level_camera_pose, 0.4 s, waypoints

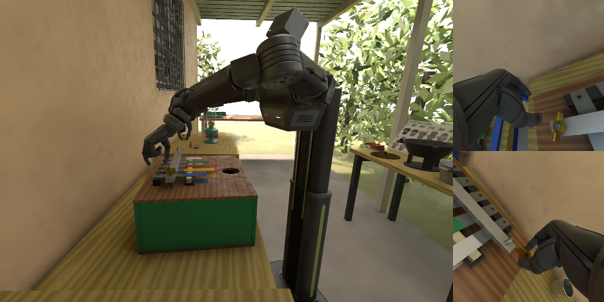R -195 200 1004, 1 100 0, -96 1 -30, 6, tips 12 26 104, 13 52 105, 6 38 53, -8 36 47, -18 35 43. L -211 203 644, 0 100 0, 90 0 45, 23, tips 13 -15 104, 13 -64 105, 5 -36 63, -8 -33 55, -18 -33 50. Base. Camera 1318, 0 25 97, 100 -2 0
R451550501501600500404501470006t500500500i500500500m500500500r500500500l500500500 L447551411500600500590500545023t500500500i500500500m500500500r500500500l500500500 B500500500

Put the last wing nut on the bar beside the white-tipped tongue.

R446551491500600500400500493000t501513496i502487495m500500502 L447551410500600500590500545023t500499500m500500499l500500499
